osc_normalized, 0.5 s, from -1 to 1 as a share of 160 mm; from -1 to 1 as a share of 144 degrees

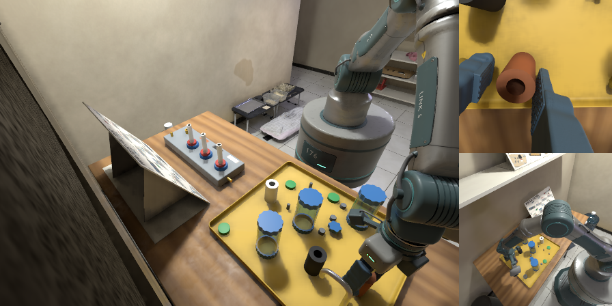R 513 346 56, 0 -1 -100, -97 26 0, 48. Base. Camera 857 328 569, -47 -61 -64, -77 63 -4

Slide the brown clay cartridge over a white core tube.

[0.005, 0.002, -0.021, 0.000, 0.000, 0.000, 0.83, 0.000, 0.000, 0.000]
